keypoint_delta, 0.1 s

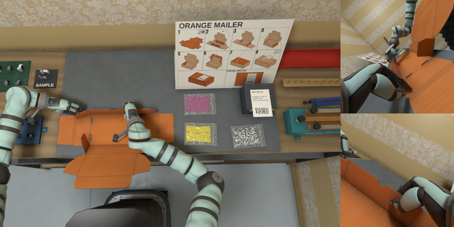R -182 957 291, -34 90 27, -4 -30 95, 0, tips 13 34 104, 18 43 106, 5 42 104. L -392 964 284, 37 92 -11, -93 36 -6, 12, tips 13 -27 105, 18 -51 106, 3 -52 105. Base. Camera 1808, 0 96 28, 100 0 0

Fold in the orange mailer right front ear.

R499505501501501499501501499t502528485i498478488m499488493 L511503472494503511503500510t500500500i500499500m500500500 B500500500
